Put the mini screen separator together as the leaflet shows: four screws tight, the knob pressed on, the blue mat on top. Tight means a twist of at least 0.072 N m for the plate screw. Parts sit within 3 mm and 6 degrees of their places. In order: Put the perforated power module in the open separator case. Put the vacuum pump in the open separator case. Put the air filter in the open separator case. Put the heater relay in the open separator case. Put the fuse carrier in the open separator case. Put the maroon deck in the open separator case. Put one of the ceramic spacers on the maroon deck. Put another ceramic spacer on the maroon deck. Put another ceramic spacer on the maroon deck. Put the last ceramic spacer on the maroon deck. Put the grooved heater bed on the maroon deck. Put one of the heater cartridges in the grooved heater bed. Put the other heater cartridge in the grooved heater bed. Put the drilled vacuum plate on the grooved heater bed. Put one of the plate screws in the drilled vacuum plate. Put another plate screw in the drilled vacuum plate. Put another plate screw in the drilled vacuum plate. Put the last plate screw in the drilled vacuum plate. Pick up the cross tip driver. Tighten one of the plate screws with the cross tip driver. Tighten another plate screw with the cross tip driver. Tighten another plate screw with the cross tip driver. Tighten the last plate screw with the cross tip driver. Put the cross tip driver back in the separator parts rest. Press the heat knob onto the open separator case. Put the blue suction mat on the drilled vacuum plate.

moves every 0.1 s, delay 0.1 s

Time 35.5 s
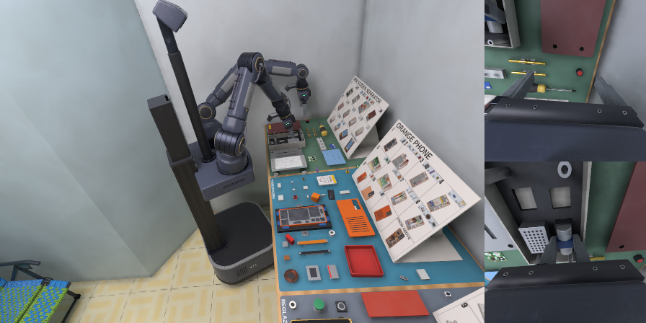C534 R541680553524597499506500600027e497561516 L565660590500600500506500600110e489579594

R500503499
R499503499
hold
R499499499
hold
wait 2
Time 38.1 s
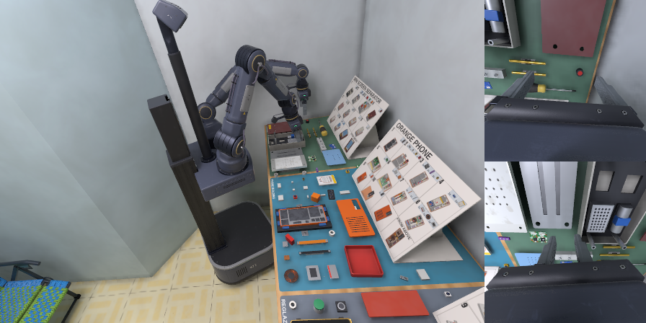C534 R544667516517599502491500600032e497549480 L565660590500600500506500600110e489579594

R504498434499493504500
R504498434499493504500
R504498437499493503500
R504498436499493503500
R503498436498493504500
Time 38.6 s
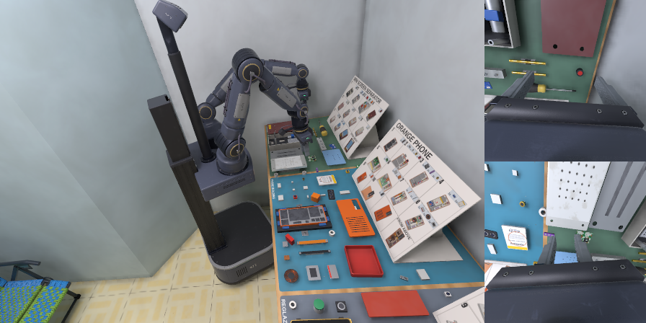C534 R545667482511599503479499598032e492549459 L565660590500600500506500600110e489579594

R503498434498492504500
R501498436498492503500
R499498436498493503500
R497499436498493503500
R496499436498493503500
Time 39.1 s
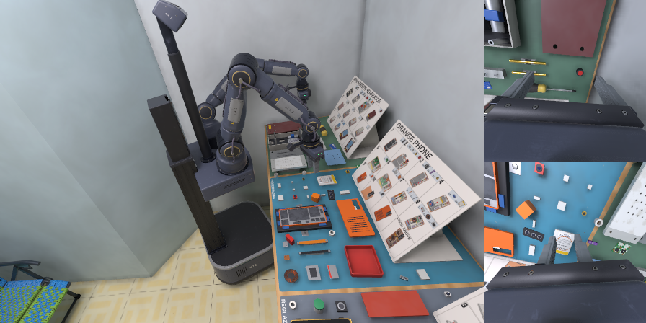C534 R545666452504600502467500595032e489549452 L565660590500600500506500600110e490579594

R495499435498492503500
R493499435498492503500
R491500435498492503500
R490500436498493503500
R489500436498493503500
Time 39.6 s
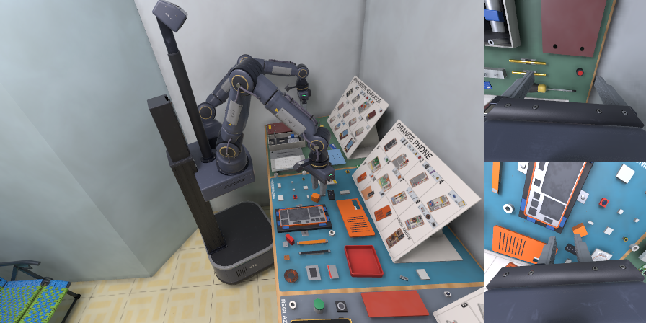C534 R541666415498600499454500589032e493554444 L565660590500600500506500600110e490579594

R487500436498493503500
R485500438498493502500
R483500437497493502500
R482501436497492502500
R483501437498493503500
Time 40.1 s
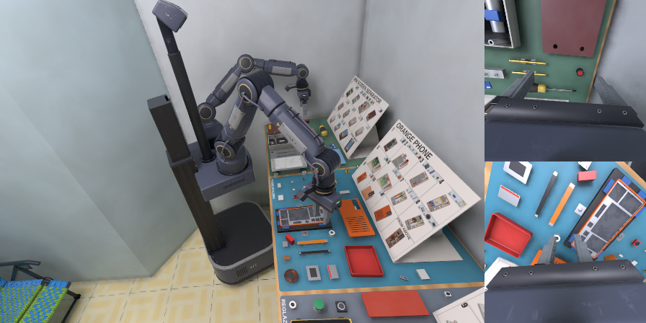C534 R534667385494600496444500583032e497560437 L565660590500600500506500600110e490579594

R482501437498493503500
R482501439497493502500
R481500437497493502500
R483500438497493502500
R483501437497493502500
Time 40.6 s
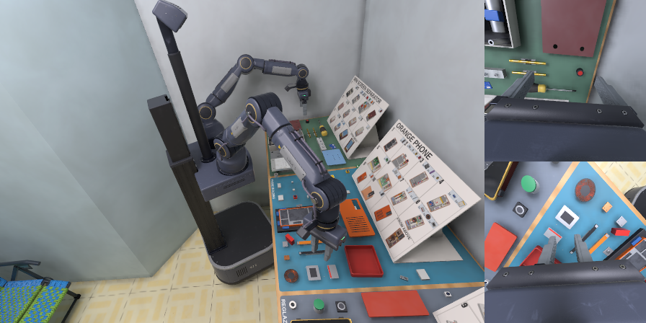C534 R524668350490599491433499574032e500576419 L565660590500600500506500600110e489579595

R483502440497493502500
R486506452498494501500
R490512469498496500500
R495514484
R498512494
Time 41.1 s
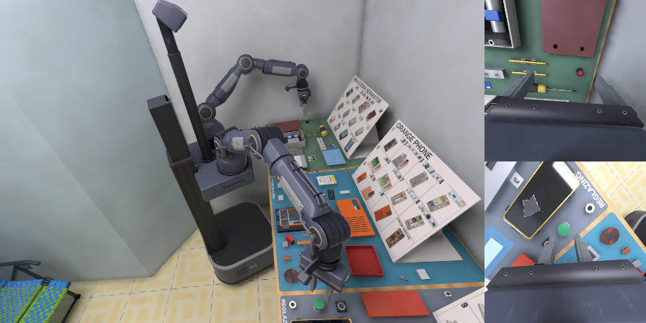C534 R518672329488599488427500568032e498592408 L565660590500600500506500600110e490579595

R499507499499500500500
hold
hold
hold
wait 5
R499501501500500500510
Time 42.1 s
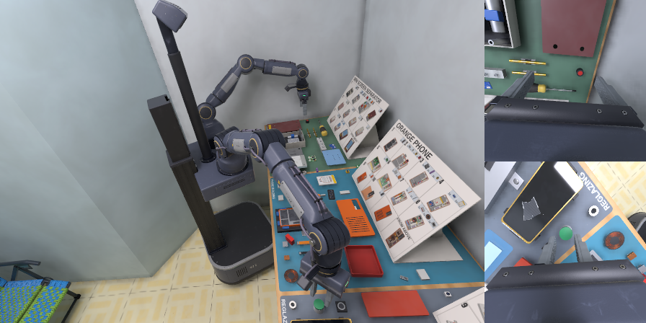C534 R518674328488598487427500568032e499594406 L565660590500600500506500600110e490579595

R498504500
R497510500
R496515499
R496518499
R497517498
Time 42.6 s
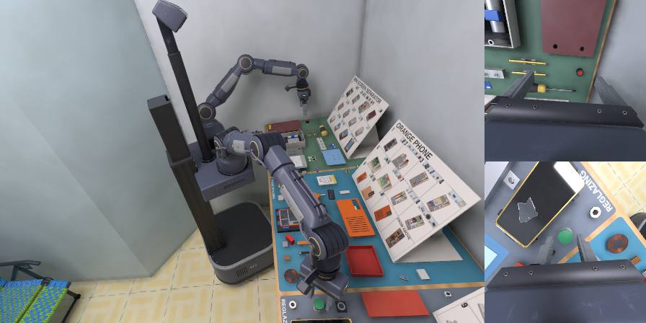C534 R517681328488599488427500568042e499597405 L565660590500600500506500600110e490579595

R498511498
R497507500
R498503500
hold
R499499500
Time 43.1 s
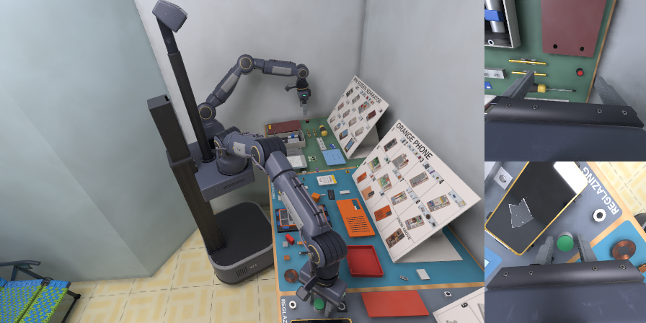C534 R517685327488598487427500568042e499600404 L565660590500600500506500600110e490579595

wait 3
R499499501500500500460
R499499501500500500460
R499499501500500500460
hold
hold
R498499500500500500472
hold
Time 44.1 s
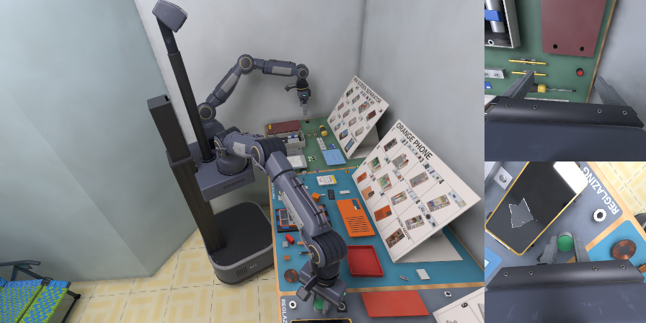C534 R516685327488598487427500568026e499600404 L565660590500600500506500600110e490579595

hold
R499499501
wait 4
R500491502
R501481503
R503464505
R505452507
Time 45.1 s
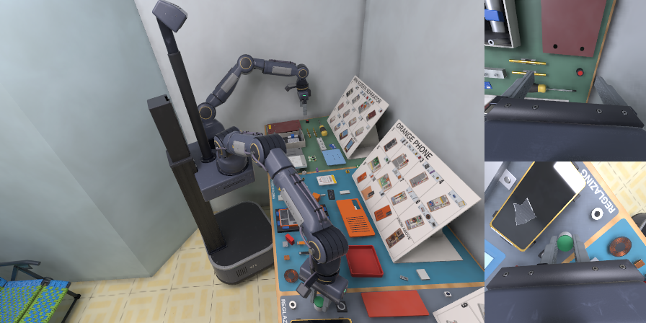C534 R517678328488598487427500568026e499596406 L565660590500600500506500600110e490579595

R507446510
R507451515
R510466527501502500500
R514481540501503499500
R517493553501504499500
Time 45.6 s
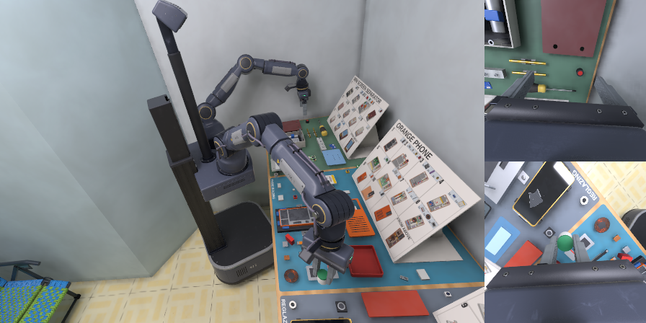C534 R523658339488599488428500570026e499579416 L565660590500600500506500600110e490579595

R519496560501505499500
R520497564501505499500
R520497564501505499500
R520498564502505499500
R521498563502505499500
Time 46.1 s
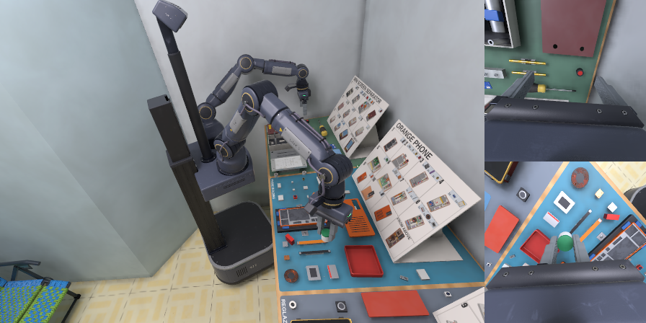C534 R534656370489599490435501576026e498563432 L565660590500600500506500600110e490579594

R521498564502505499500
R521497564501505499500
R521497564501505499500
R520497563501505499500
R519498563501505499500
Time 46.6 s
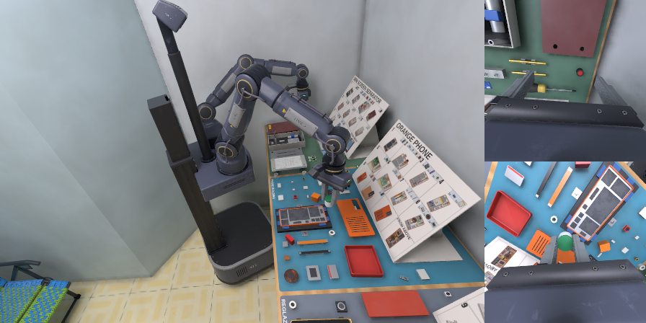C534 R546656403490599492442501581026e495556443 L565660590500600500506500600110e490579594

R518498565501506499500
R516498567501506499500
R513498566501505500500
R509498566501505500500
R505499567501505500500
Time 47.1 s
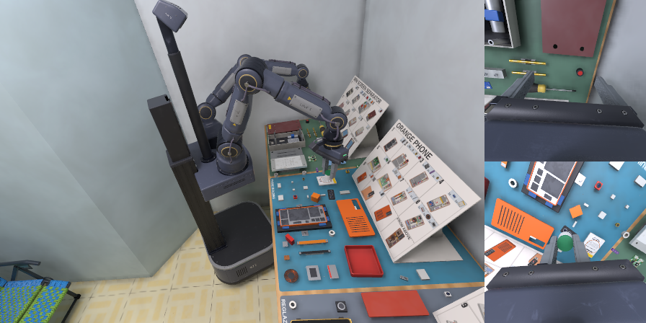C534 R555655437490599494450500587026e496553450 L565660590500600500506500600110e490579594

R501499567501505499500
R498499568500505500500
R493499567500506500500
R489500566500506501500
R486500565501505501500
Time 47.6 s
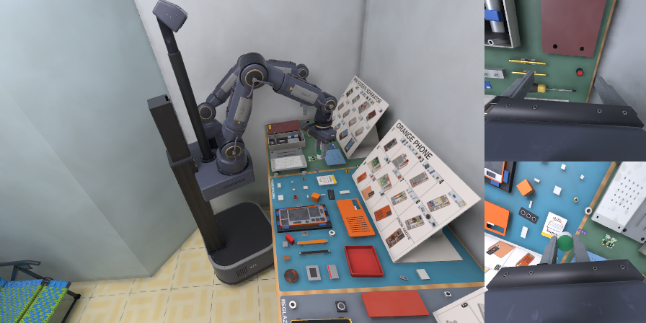C534 R554655471490599495459501591026e498551458 L565660590500600500506500600110e489579594

R483500566500505501500
R479500564500505501500
R476501562500505501500
R475501562500505501500e504500528
R473501563500505501500e504501532
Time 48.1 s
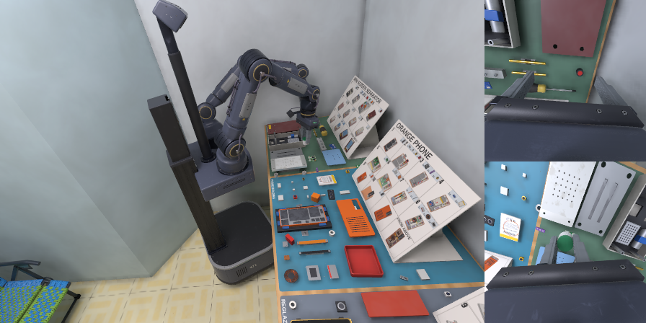C534 R545656504488599495467501594026e500551470 L565660590500600500506500600110e489579594

R472501562500505502500
R472501561500505502500
R472501562500505502500
R473501561500504501500
R473502560501504501500
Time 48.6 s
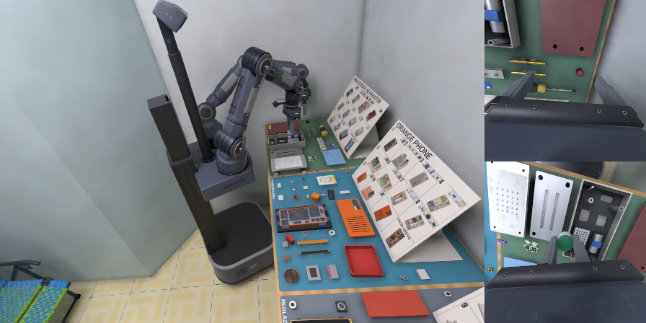C534 R533657533485599495474501597026e502552483 L565660590500600500506500600110e489579594

R475504554501504501500
R482513539500504501500
R490525523
R496540510
R498547502501500500500
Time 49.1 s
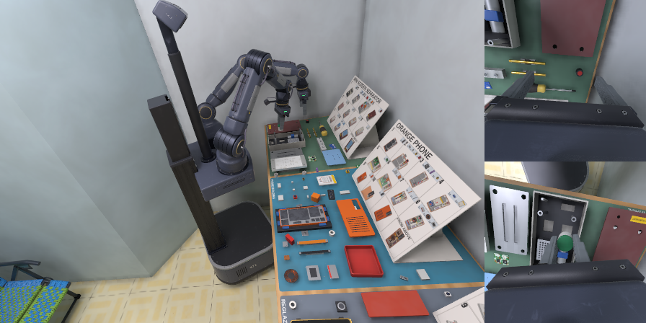C534 R524667554483598496480501598026e505559503 L565660590500600500506500600110e489579594

R499540499
R500526499
R500511499
hold
R499500499
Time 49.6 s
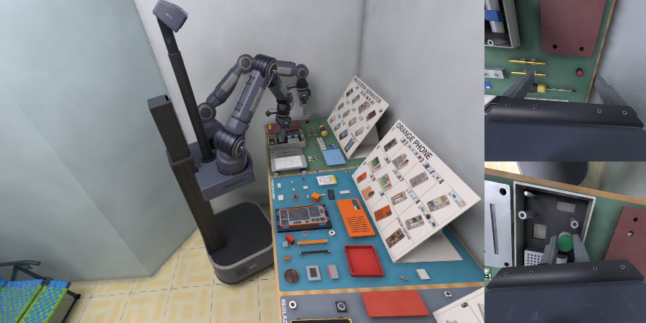C534 R524679554483598496480500598026e509565508 L565660590500600500506500600110e489579594

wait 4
R499500498
hold
hold
R500499500
hold
hold
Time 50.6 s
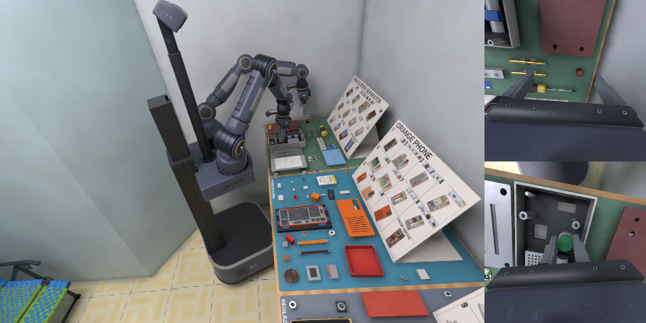C534 R524680554483598496480500598026e509565508 L565660590500600500506500600110e489579594

R499501499
R500503499
R500504499
R500504500
R499505500
R499504500
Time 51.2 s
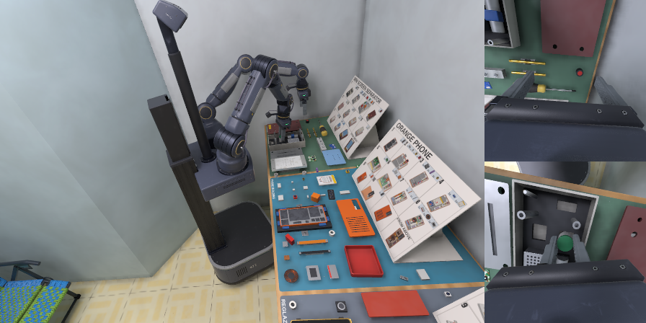C534 R524682554483598496480500598026e510566509 L565660590500600500506500600110e489579594

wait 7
R499499499500500500510
R499499499500500500506
hold
hold
hold
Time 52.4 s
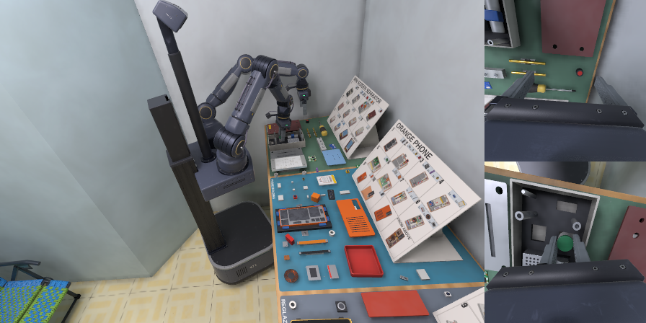C534 R524682554483598496480500598032e510566509 L565660590500600500506500600110e489579594

R500493500
R500485500
R499471499
R499460497
R501462490500502499500
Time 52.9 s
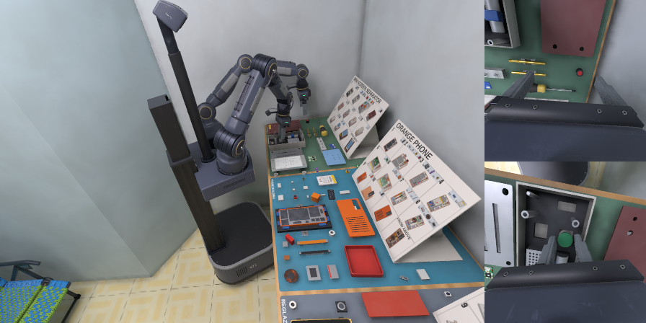C534 R524674554483598496480500598032e507561504 L565660590500600500506500600110e489579594

R503473480500504499500
R505487462500508499500
R508496447500512498500
R509499437500514497500
R510499435500514497500
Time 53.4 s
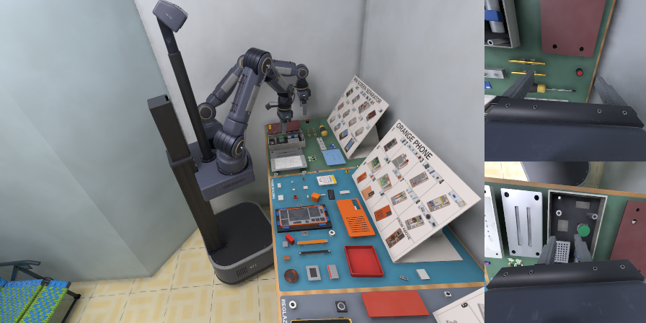C534 R527665536485599499493500600032e501552487 L565660590500600500506500600110e489579594

R509499437500513498500
R510500437500513498500
R510500436499514497500
R509500437499514497500
R509499437499514497500
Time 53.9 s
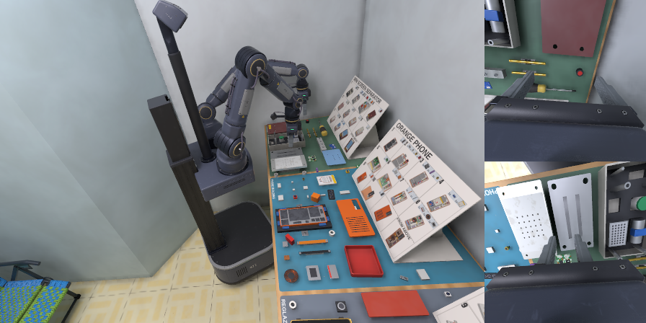C534 R532665503490599502518500598032e494548468 L565660590500600500506500600110e489579594

R510499437499514498500
R510499436499514498500
R510500437498513498500
R510500436498513497500
R510499437498514497500
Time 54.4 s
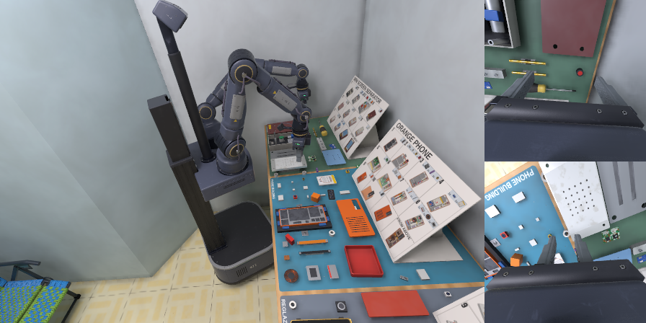C534 R536665473494600503539500592032e489548458 L565660590500600500506500600110e489579594

R510499436498514497500
R509499437498513498500
R509502442498512498500
R508505449498511498500
R505513466498508499500
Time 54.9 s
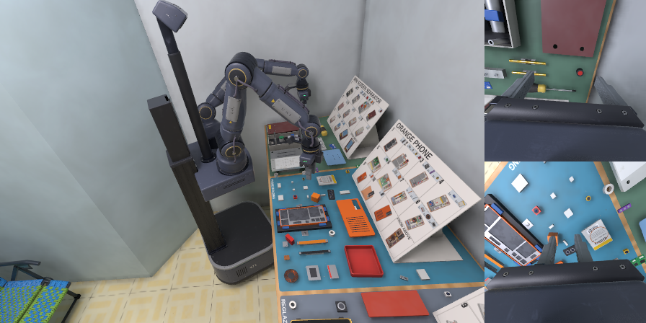C534 R541666438499600501561500579032e490550452 L565660590500600500506500600110e489579594

R502520482499504499500
R500522494
R499519498
R499510500
R499503501
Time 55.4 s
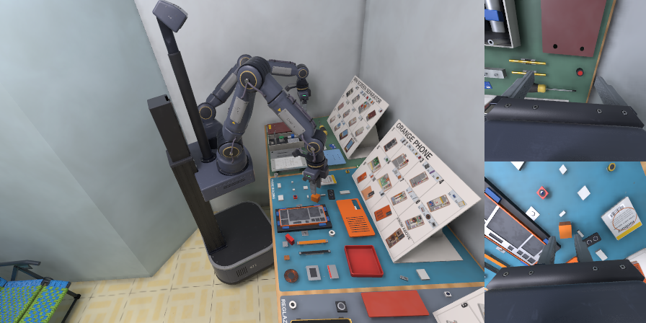C534 R542675431500600500565500576032e499554452 L565660590500600500506500600110e489579594

hold
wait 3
R499499501
R499499502
hold
hold
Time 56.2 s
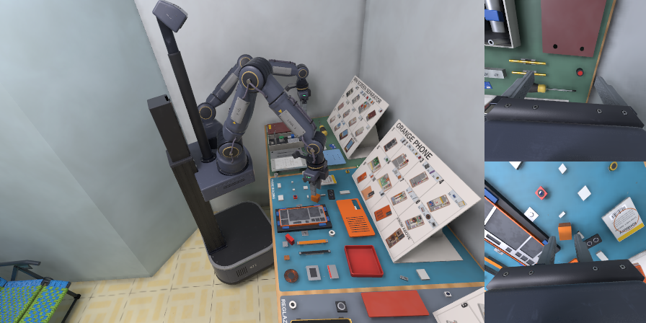C534 R542675431500600500565500576032e499554452 L565660590500600500506500600110e489579594

hold
R499501500500501500508
R498503500
R498508501500500500500
R498512501
R498515501
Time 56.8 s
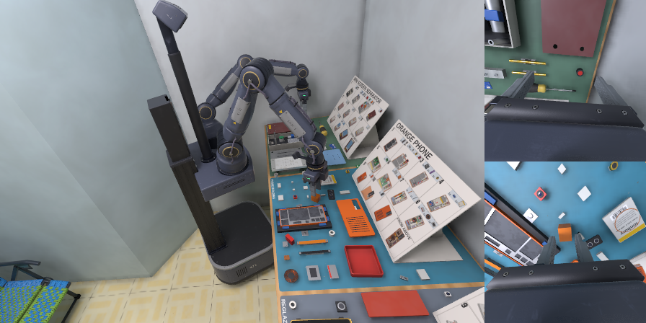C534 R542678432500600500566500575040e502556451 L565660590500600500506500600110e489579594

R499514500
R498511500
R499506500
hold
hold
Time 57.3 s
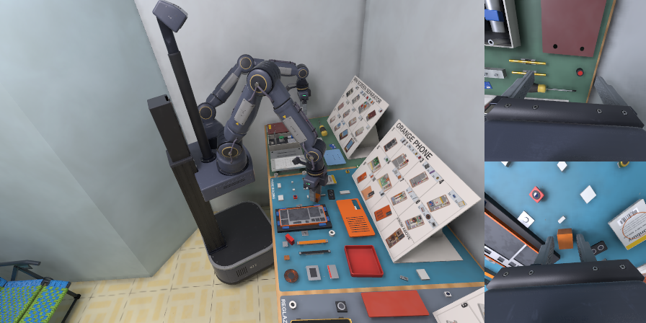C534 R542684431500600500566500575040e505558451 L565660590500600500506500600110e489579594

hold
R499499501500500500460
hold
hold
R499499500
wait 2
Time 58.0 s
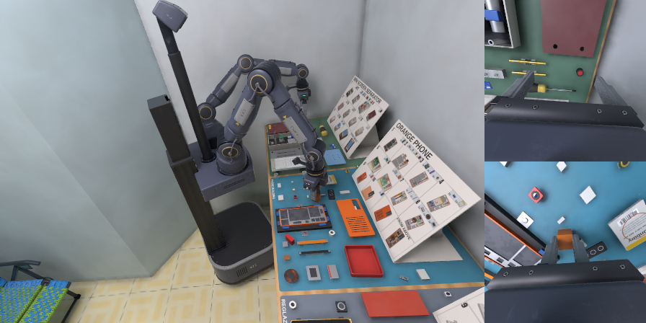C534 R542684432500600500566500575025e505558451 L565660590500600500506500600110e489579594

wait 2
R499492500
R499483500
R499467501
R499455501
R500448503
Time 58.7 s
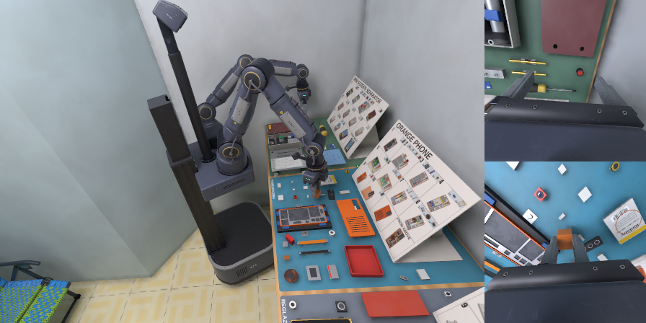C534 R542672432500600500566500575025e496552452 L565660590500600500506500600110e489579594

R500451506500499500500
R504465518500496500500
R509479532500494500500
R514489547500492500500
R515493557500490500500
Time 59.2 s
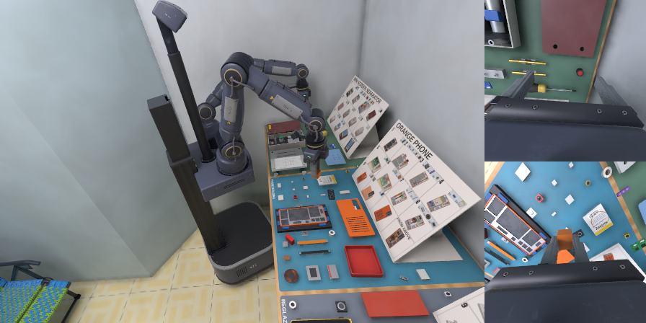C534 R546656444500600500560500580025e485548453 L565660590500600500506500600110e490579594

R511496562500489500500
R506497563500489500500
R499497564500489500500
R492498563501489500500
R485499563501489500500
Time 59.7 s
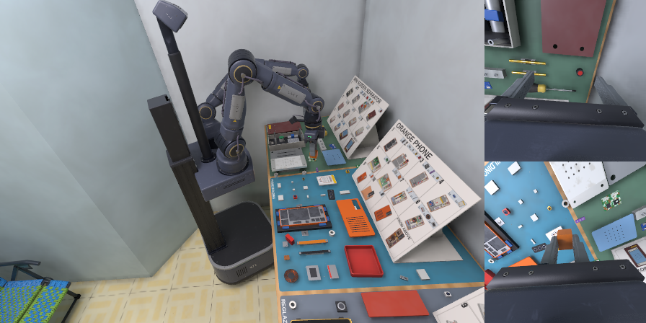C534 R549655476500600499543501590025e489548459 L565660590500600500506500600110e489579594

R481500562500489500500
R478501560500490500500
R476501560501490500500
R474501558501490500500
R472502559501490500500
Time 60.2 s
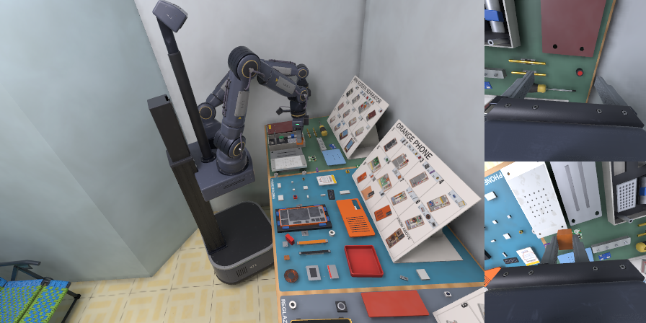C534 R538656507500600500525500597025e491547469 L565660590500600500506500600110e489579594

R471502557500490500500
R471502558500490500500
R472503555501491500500
R475506549501492500500
R483515534501494500500
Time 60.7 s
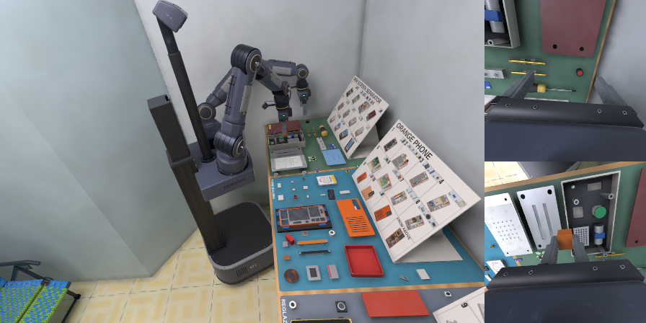C534 R525658536500600500509500600025e493548485 L565660590500600500506500600110e489579594

R490526519500496500500
R496538507
R499544502
R500538499
R499524499
